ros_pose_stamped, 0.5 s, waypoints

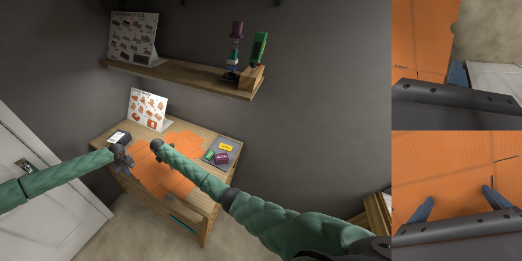R 778 90 16, 11 -13 -99, -75 -66 0, 110. L 721 327 40, 0 0 -100, -66 75 -1, 0. Base. Camera 144 -9 852, 74 -12 -66, -16 -99 0
right_pose: {position: {x: 0.7776, y: 0.0896, z: 0.0162}, orientation: {x: 0.907, y: -0.413, z: 0.078, w: 0.036}}
right_gripper: {position: 0.1096}
left_pose: {position: {x: 0.7206, y: 0.3266, z: 0.0402}, orientation: {x: -0.350, y: 0.937, z: -0.002, w: 0.001}}
left_gripper: {position: 0.0000}
base: {forward: 0.0000, left: 0.0000, turn_left: 0.000}

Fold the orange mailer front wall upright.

right_pose: {position: {x: 0.7773, y: 0.0887, z: 0.0037}, orientation: {x: 0.907, y: -0.413, z: 0.078, w: 0.037}}
right_gripper: {position: 0.1100}
left_pose: {position: {x: 0.7274, y: 0.3205, z: 0.0101}, orientation: {x: -0.347, y: 0.938, z: 0.014, w: -0.006}}
left_gripper: {position: 0.0001}
